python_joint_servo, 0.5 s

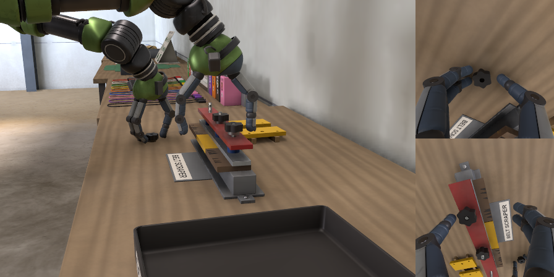R joints -15 -11 104 -18 -57 -152, 451 -147 109, 0 0 -100, -99 13 0, 101, tips 0 -61 145, 12 58 147, -12 58 147. L joints -22 -20 96 -38 -55 -111, 354 174 18, 0 0 -100, 86 51 0, 43, tips 0 30 146, 12 -29 146, -12 -30 146. Torso joints 834. Base. Camera 306 -893 280, 17 95 -25, 98 -17 -1
right.servo_j([-0.270, -0.188, 1.815, -0.309, -0.990, -2.656])
right.gripper.move(0.101)
right.move_thumb(0.000, -0.061, 0.145)
right.move_index(0.012, 0.058, 0.147)
right.move_middle(-0.012, 0.058, 0.147)
left.servo_j([-0.379, -0.354, 1.679, -0.671, -0.966, -1.943])
left.gripper.move(0.043)
left.move_thumb(0.000, 0.030, 0.146)
left.move_index(0.012, -0.029, 0.146)
left.move_middle(-0.012, -0.030, 0.146)
torso.move(0.834)
base.move(0.000, 0.000, 0.000)

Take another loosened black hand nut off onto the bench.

right.servo_j([-0.263, -0.189, 1.813, -0.304, -0.985, -2.662])
right.gripper.move(0.100)
right.move_thumb(0.000, -0.059, 0.145)
left.servo_j([-0.379, -0.353, 1.678, -0.671, -0.966, -1.943])
left.move_thumb(0.000, 0.031, 0.146)
left.move_index(0.012, -0.030, 0.146)
